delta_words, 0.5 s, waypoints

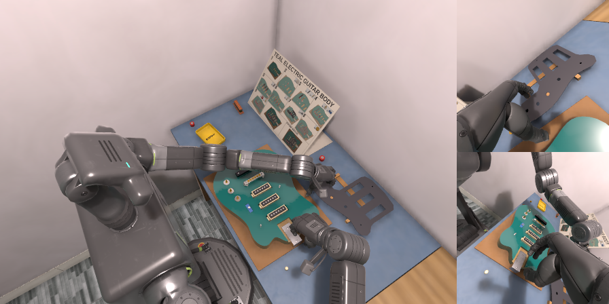R 151 878 242, 0 100 0, -53 0 85, 27, tips 15 25 124, 23 67 126, 6 68 125, -10 41 66, -22 39 59. L 264 996 460, -2 100 -8, -91 -5 -41, 86, tips 17 3 124, 22 -101 125, 4 -96 125, -15 -132 108, -33 -74 113. Base. Camera 1890, -7 84 54, 100 9 0

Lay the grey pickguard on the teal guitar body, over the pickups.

R right 0 tipaway 0t500500500i500500500r500500500l500500500 L right 35 down 10 away 14 ccw 5 tipright 1 close 2t499501500i500505500m500500500r500500501l499498500 B500500500
